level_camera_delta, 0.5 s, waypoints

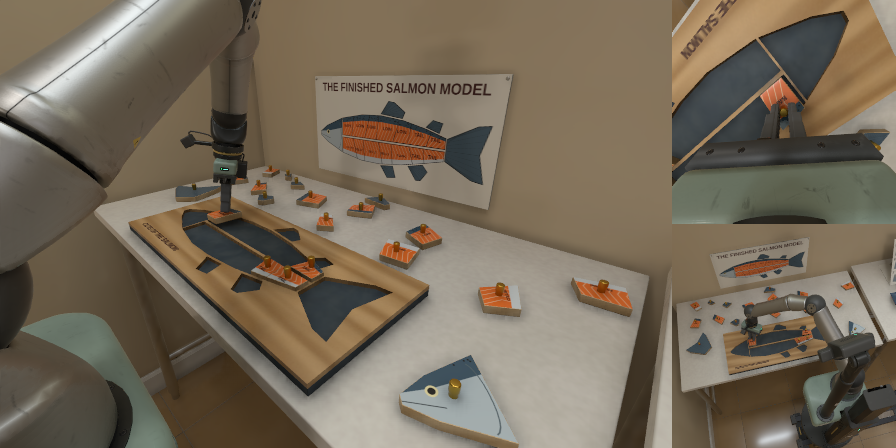R -276 292 759, -19 98 -3, -18 0 98, 12. Base. Camera 1172, -1 42 91, 100 2 0

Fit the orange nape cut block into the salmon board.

R497510502500500500489
